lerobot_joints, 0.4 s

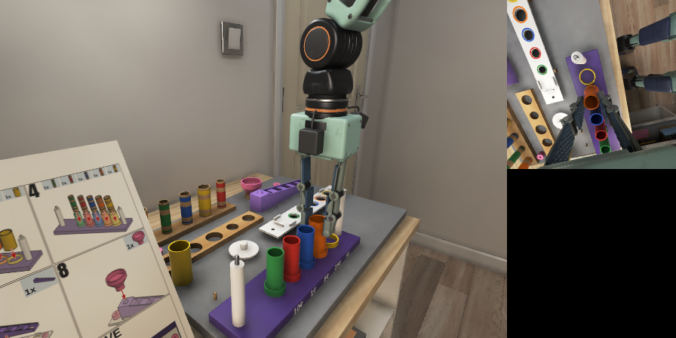R joints -16 19 -16 126 9 36 -98, 408 9 103, 0 0 -100, -100 -2 0, 31. Torso joints 341. Base. Camera 193 414 345, 64 -70 -32, -74 -67 -1
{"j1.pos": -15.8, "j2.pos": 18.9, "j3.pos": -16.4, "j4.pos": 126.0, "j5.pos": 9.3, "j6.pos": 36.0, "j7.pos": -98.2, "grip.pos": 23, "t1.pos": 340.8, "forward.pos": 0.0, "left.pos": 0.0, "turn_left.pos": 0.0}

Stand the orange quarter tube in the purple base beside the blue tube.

{"j1.pos": -15.8, "j2.pos": 19.2, "j3.pos": -16.3, "j4.pos": 126.5, "j5.pos": 9.4, "j6.pos": 34.9, "j7.pos": -98.3, "grip.pos": 34, "t1.pos": 340.7, "forward.pos": -0.2, "left.pos": 0.0, "turn_left.pos": 0.0}
